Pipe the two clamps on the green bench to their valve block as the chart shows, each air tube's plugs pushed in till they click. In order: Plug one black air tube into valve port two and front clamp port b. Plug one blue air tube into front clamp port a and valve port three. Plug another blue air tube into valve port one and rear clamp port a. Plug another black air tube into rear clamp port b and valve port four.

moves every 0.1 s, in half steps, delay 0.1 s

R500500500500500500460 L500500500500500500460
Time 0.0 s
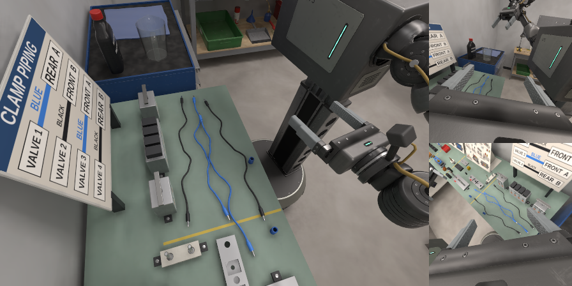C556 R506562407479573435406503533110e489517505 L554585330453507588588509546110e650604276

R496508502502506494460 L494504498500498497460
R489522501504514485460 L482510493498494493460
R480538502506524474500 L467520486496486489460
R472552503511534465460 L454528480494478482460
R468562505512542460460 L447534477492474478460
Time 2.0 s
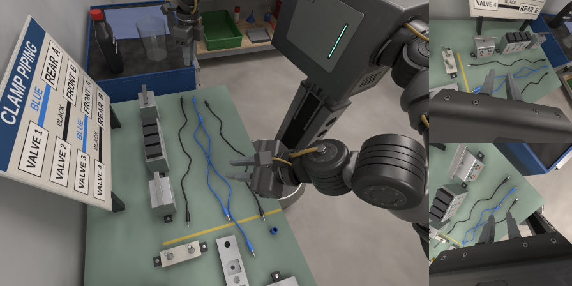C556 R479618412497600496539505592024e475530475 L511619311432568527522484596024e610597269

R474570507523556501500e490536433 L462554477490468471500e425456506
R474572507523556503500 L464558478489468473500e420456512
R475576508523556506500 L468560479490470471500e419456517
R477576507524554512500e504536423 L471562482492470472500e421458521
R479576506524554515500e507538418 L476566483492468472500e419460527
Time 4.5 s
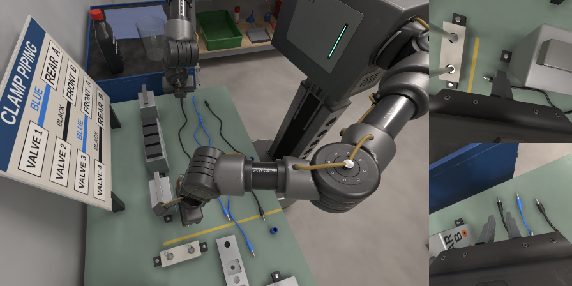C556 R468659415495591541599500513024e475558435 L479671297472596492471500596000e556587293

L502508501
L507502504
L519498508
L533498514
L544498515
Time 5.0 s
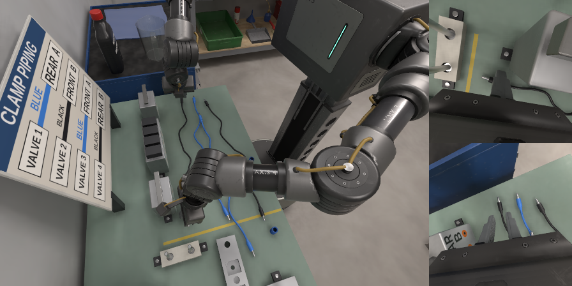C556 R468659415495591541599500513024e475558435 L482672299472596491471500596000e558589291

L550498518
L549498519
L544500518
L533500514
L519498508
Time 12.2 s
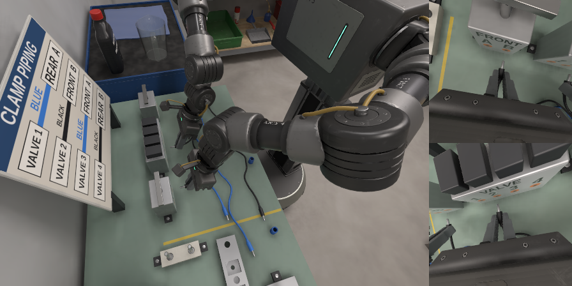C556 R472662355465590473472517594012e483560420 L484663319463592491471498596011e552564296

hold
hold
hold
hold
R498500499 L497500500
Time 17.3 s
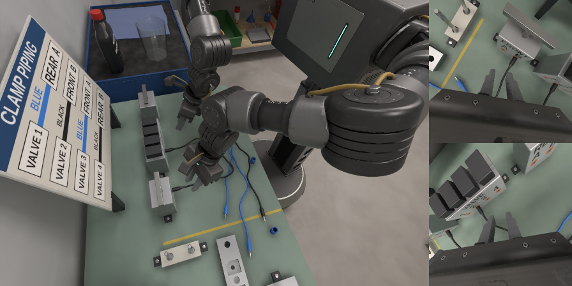C556 R473649371461592494514512598025e482554423 L488652315468592478439498579024e552558298

R527494590510554498500e514460499 L563490487500454497500
R526500594508554496500e507472504 L565498486498454499500
R525506593508552496500e503478505 L561504488498456499500e501486506
R522514593508552496500e499486507 L561512488500454497500e497482510
R523520589508552496500e491502511 L559516488500456497500e496490507
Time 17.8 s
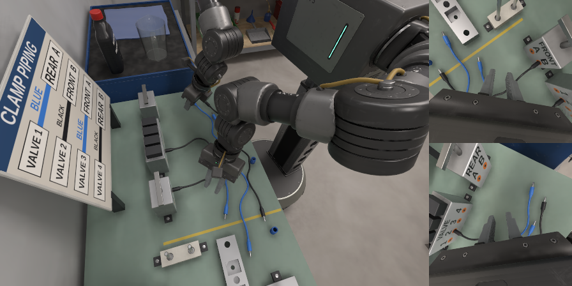C556 R480648396466592519560505580025e485544424 L505651311481592466411499546024e553554298

R523530583508548496500 L556524489500460497500
R522538575507540498500 L549530488498466499500
R514542553504524498500 L532534493500478500500
R506538531 L517530495
R503522513501502498500 L507518498
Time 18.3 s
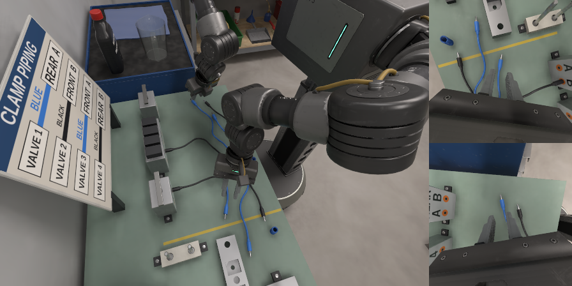C556 R485657413476591533582500557025e480551428 L516657309492592463402499519024e552558297

R503508505
hold
hold
hold
R493516505 L495516493500498500500
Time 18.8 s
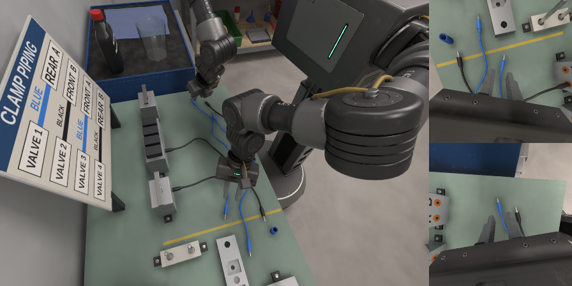C556 R485659414477591533582500557025e480552428 L517659309492592463402499519024e552559297

R487534513500498500500 L492534488498496499500
R484548520499496502500 L491548482498496499500
R484550520499496502500 L490550481500496500500
R486544517 L492544481500496500500
R490534512 L497534485
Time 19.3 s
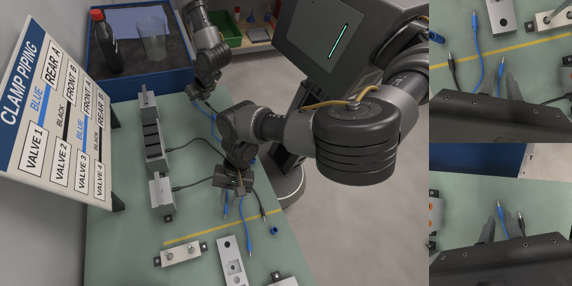C556 R483667417476591533581500559025e478559429 L515667306494592462401500517024e551565297

R495522509 L499522492
R496512505500500500476 L501512496500500500476
hold
R500502500
Re503494497 L500500500
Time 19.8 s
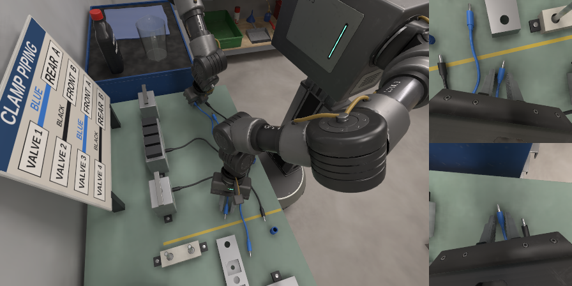C556 R481672419476591533581500559013e476564430 L514672303495592462401501516021e551569297

hold
hold
hold
hold
R494474498 L496482499
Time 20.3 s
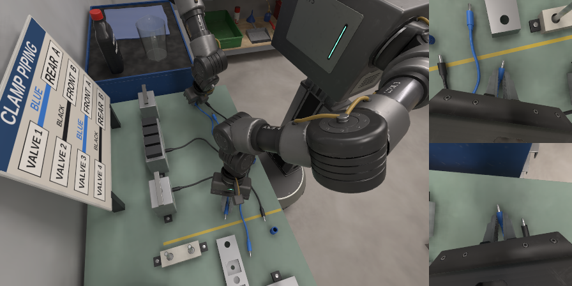C556 R481672419476591533581500559012e477563430 L514672303494592462401501516011e551570297

R488446493500498500500 L491462498500502500500
R481416479499492502500 L484438497500508500500e506450499
R480404468499484502500 L478426498500516500500e507442501
R480406455496468502500 L474424500500528500500e518436494
R481418448496456502500 L475432503500540500500
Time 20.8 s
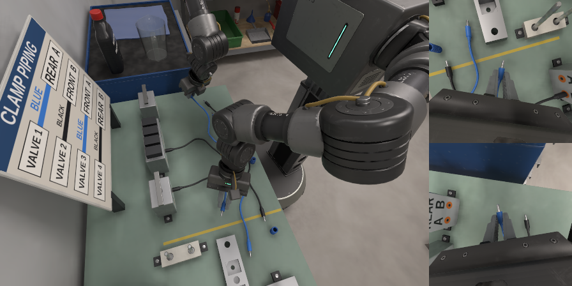C556 R477653413472592528573502568012e479547432 L510658303490592463404501526011e553558296

R482434436494450501500 L472438503500546500500
R484444428494450501500 L468442505502546501500
R487456417493448502500e522464489 L462446508502546501500
R490468411493448502500e521474484 L457454511500546500500
R492486406493448502500e516492480 L450470516500546500500
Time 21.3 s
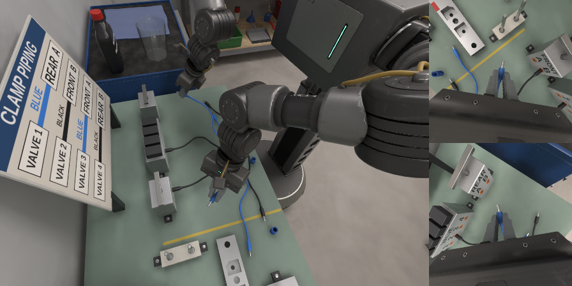C556 R473641397463592511541506591012e483537432 L503645304478592469419500559011e558550294

R491502407493450502500e509508479 L445494520500546500500
R489520409493448502500e497530482 L446522518502548501500
R491534413493448502500e482552490 L456544516502548501500
R494552422493448502500 L467558512502548501500
R492564434493452502500 L472560508502546501500
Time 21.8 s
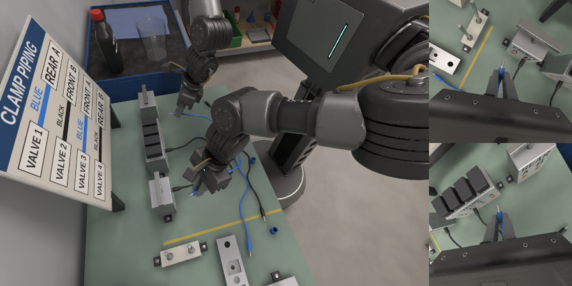C556 R471644374461592489498510599012e484541427 L491648309467593481449500586011e558551294

R489576450493460502500 L481562505500536500500e505562481
R489582463494470501500e473588504 L485562503500526500500
R491570480496482499500e478578505 L490552500500514500500
R492554491e486556504 L493538499
R496528499 L497518500
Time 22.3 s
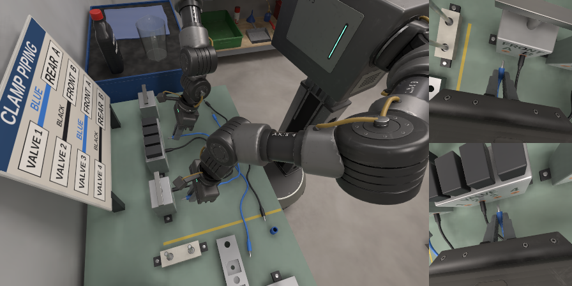C556 R468662364465591476471514595012e479559427 L486662309464593489471500596011e557564291

L502506501
R502500501
hold
hold
hold
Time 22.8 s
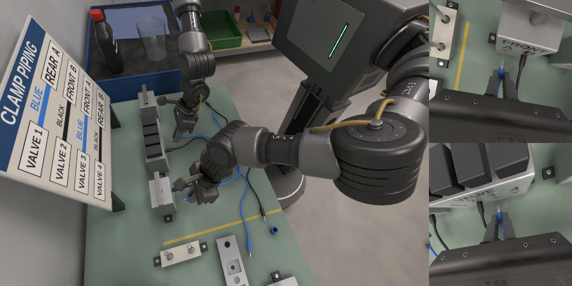C556 R468664364465591476471515595012e479562427 L486664309464593489471500596011e557566292

L500498500
R497498500 L496498499
R494500498 L491498498
R490500497 L488500498
R490500497 L487500497
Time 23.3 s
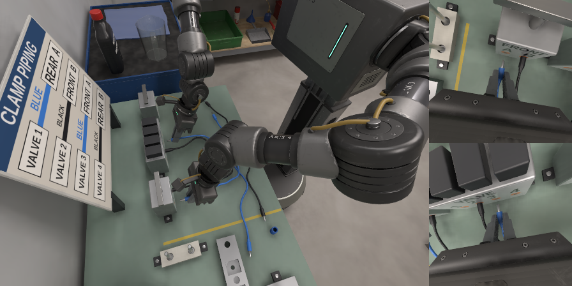C556 R467664364465591476471514595012e478562427 L485664309464593489471500596011e556566292

R488500498 L487500497
R491500498502502501500 L488498496
R491500498 L490498497
R493500496500500500500 L490498497
R490500497 L490500497
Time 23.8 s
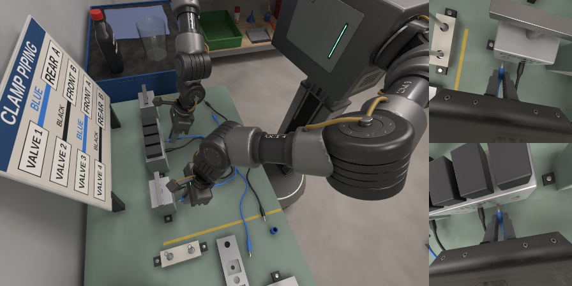C556 R464664363465591476472514595012e479563427 L482664308464593489471500596011e554567294

R488500498e494512508 L487500497
R487498497e492516509 L487500497
R487500497e494516508 L487498497
R484500497e497510500 L485498496499500502500
R483500496e499504502 L484500495
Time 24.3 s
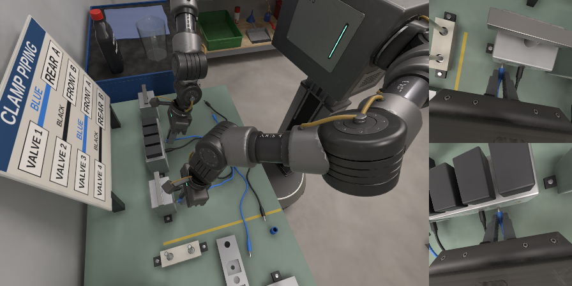C556 R463664362466591476472514595012e478565428 L480664308464593489471500596011e553567295

R483500496e500500500 L482500493
R483500496e499504502 L484500495
R478500495 L479500494
R477500494 L475500493
R472500493 L474500491
